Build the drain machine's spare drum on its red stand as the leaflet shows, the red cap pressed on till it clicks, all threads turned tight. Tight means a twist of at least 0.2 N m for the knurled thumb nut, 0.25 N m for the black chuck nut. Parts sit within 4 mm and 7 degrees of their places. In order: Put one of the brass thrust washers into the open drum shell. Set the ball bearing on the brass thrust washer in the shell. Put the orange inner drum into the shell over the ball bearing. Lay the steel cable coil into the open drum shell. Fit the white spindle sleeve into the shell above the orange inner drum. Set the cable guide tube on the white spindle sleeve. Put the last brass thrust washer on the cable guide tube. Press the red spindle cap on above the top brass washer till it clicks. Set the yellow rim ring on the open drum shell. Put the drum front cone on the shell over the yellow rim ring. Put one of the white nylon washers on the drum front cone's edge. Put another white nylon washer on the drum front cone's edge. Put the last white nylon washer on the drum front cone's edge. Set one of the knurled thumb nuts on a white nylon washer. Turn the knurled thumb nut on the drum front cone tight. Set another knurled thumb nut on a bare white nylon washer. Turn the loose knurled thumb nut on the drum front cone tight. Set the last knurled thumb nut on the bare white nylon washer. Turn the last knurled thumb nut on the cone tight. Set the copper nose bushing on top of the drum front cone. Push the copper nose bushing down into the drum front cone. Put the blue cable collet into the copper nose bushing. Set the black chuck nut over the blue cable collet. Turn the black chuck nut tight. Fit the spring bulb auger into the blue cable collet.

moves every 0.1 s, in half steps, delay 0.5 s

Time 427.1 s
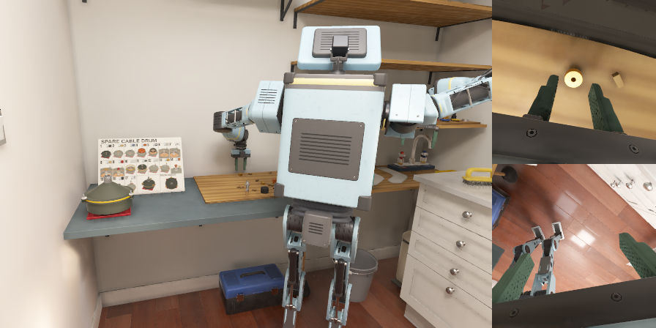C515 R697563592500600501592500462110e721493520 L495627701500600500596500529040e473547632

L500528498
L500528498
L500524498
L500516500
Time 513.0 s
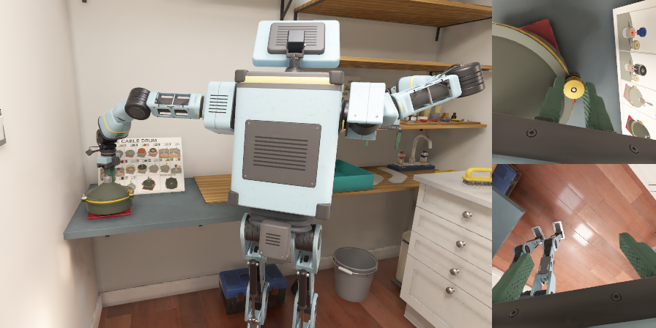C515 R650563578500600501595500468110e679492508 L345615590499600500520500598025e399521550

L502500502500602498500
L502500502500580498500
L502500502500552498500
L502500502500538498500
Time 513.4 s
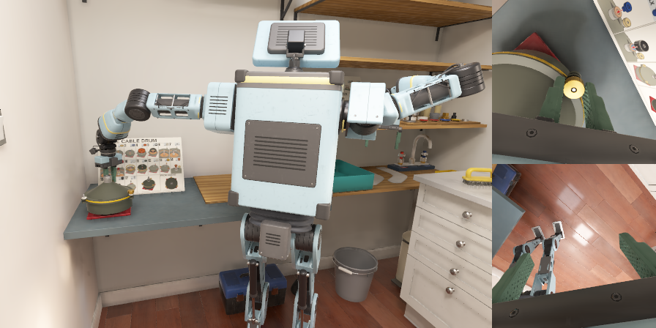C515 R650563578500600501595500468110e679492508 L345615590500600500558500582025e399522549

L502500502500536500500
L502500502500534500500
L502500502500536498500
L502500502500546498500
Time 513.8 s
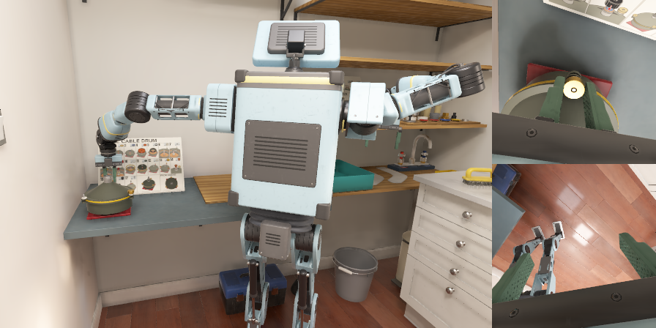C515 R650563578500600501595500468110e679492508 L345615590500600500595500530025e398524548

L502500502500556498500
L502500502500560498500
L502500502500560498500
L502500502500560498500
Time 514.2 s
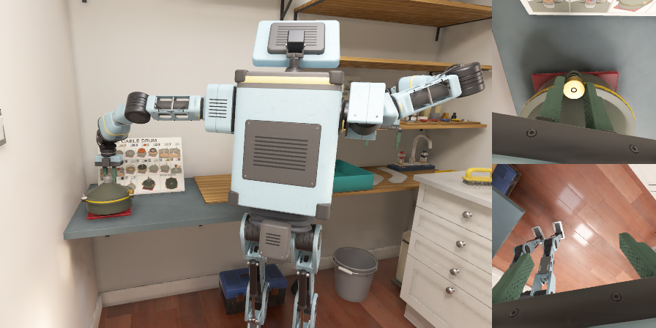C515 R650563578500600501595500468110e679492508 L345615590499600500600501504025e398525547

L502500502500560498500
L502500502500560498500
L502500502500560498500
L500500502500546498500
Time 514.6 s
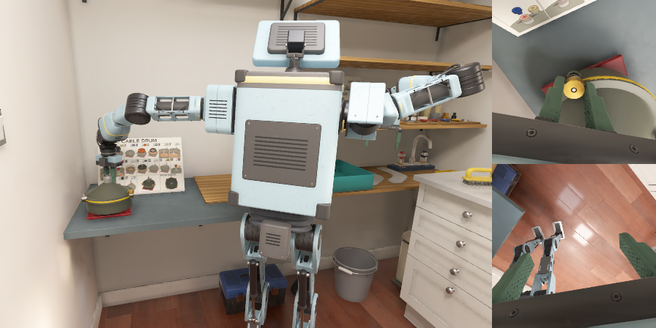C515 R650563578500600501595500468110e679492508 L345615590499600499593501463025e398526546

L500500502500528498500
L500500502500520498500
L500500502500520498500
L500500502500520498500
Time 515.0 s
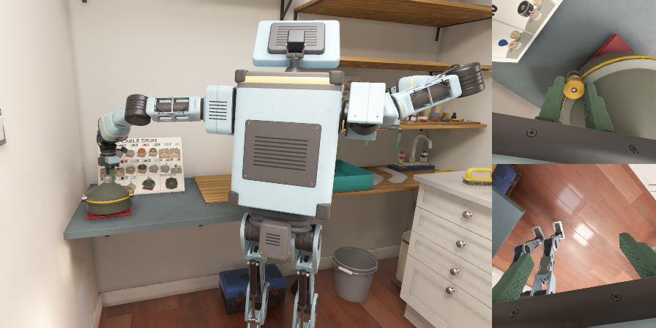C515 R650563578500600501595500468110e679492508 L345615590499600500568501427025e399527545

L500500502500522498500
L501500504500536498500
L501500504500552500500
L501500504500560500500
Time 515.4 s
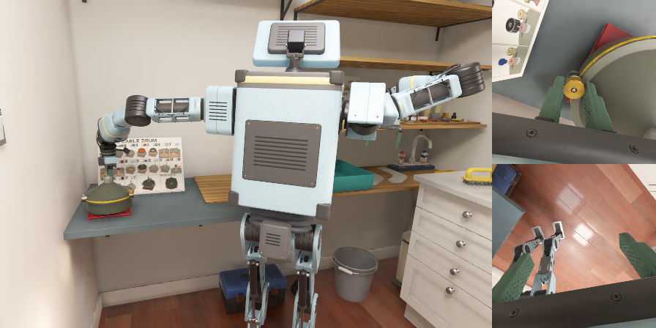C515 R650563578500600501595500468110e679492508 L345615590499600500550500413025e399528545

L501500504500558498500
L501500504500544498500
L501500504500530500500
L501500504500522500500
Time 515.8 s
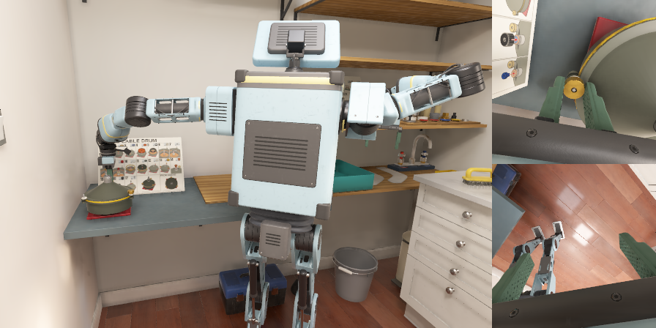C515 R650563578500600501595500468110e679492508 L345615590500600500528500404025e399528545

L500500500500496500500
L500500500500488500500
hold
hold
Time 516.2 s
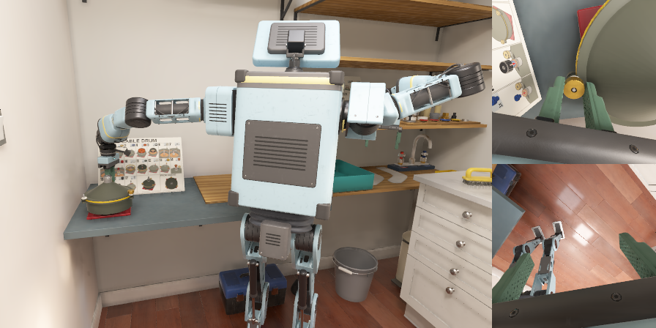C515 R650563578500600501595500468110e679492508 L345615590500600500492500400025e399529544

hold
L500500502500500500510
L501500504500492500508
L498500502500454500500
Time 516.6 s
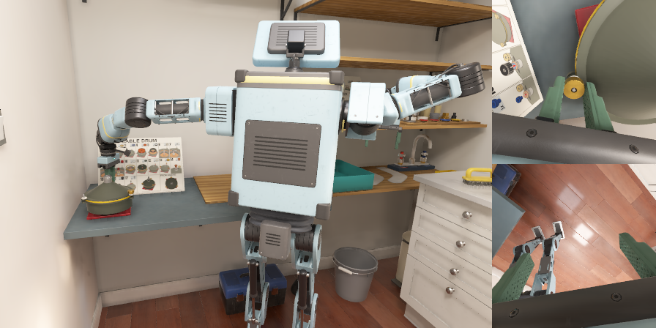C515 R650563578500600501595500468110e679492508 L345615590500600500490500400025e399529544

L498500500500414500500
L500500498500396502500
L500500498500400502500
L500500500500438500500
L500500500500478500500
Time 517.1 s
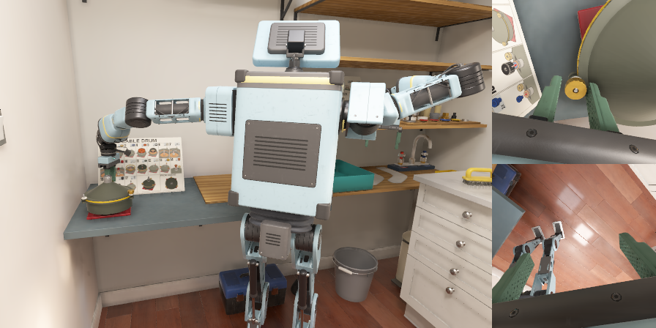C515 R650563578500600501595500468110e679492508 L345615591500600500496500400033e399529544

hold
L500500500500500500479
hold
hold
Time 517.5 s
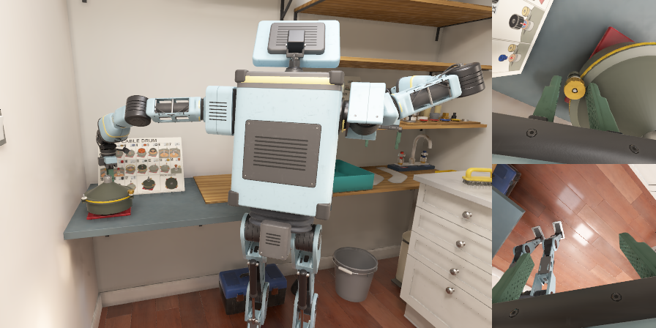C515 R650563578500600501595500468110e679492508 L345615590500600500562500422033e399528545

hold
L498500502500504500500
L498500502500522500500
L498500502500542500500
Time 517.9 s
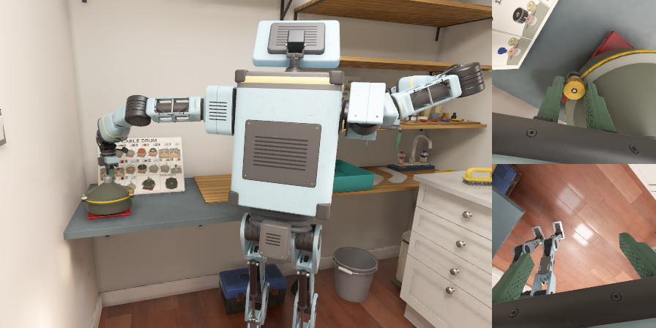C515 R650563578500600501595500468110e679492508 L345615590500600500565500424025e399528545

L498500502500552500500
L498500502500550500500
L498500502500532500500
L498500502500514500500
hold
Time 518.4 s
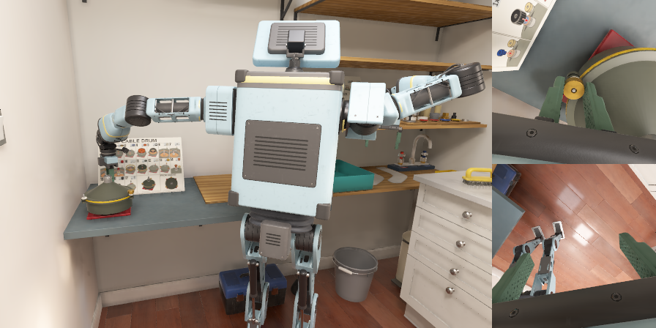C515 R650563578500600501595500468110e679492508 L345615590500600500560500420025e399528545

hold
L501500504500520500500
L500500502500536500500
L498500502502530500500
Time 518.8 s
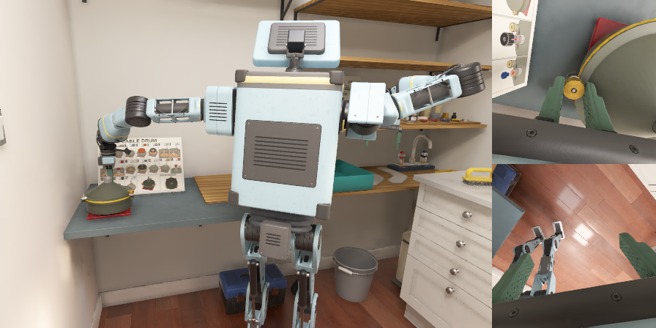C515 R650563578500600501595500468110e679492508 L345615590500600499533499406025e399528545

hold
hold
L500500502500500500500
L500500502500504500500
